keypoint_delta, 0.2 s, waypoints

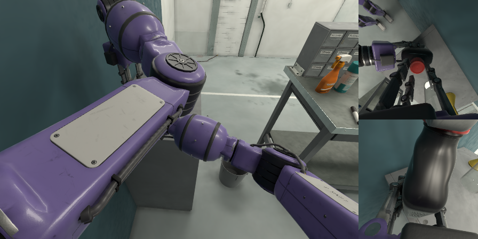R -188 507 535, -55 54 63, 75 0 66, 56. L -185 354 551, 0 100 0, -85 0 52, 37. Camera 1483, 0 69 72, 100 0 0

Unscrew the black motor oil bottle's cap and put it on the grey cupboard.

R500500500508500507493500494 L494500502503500475501500526
